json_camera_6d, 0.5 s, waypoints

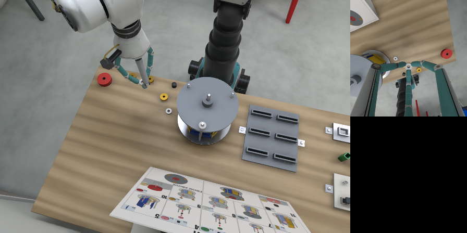R -96 -104 686, 3 42 91, -43 -82 39, 17, tips 0 -15 199, 13 7 199, -12 7 199. Camera 738, -3 -41 -91
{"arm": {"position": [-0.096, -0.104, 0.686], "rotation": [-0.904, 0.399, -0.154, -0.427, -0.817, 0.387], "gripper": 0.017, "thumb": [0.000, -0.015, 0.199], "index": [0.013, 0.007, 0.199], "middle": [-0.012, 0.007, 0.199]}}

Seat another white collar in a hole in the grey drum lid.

{"arm": {"position": [0.034, -0.103, 0.667], "rotation": [-0.904, 0.401, -0.148, -0.427, -0.818, 0.386], "gripper": 0.002, "thumb": [0.000, -0.011, 0.198], "index": [0.008, 0.005, 0.197], "middle": [-0.006, 0.004, 0.198]}}
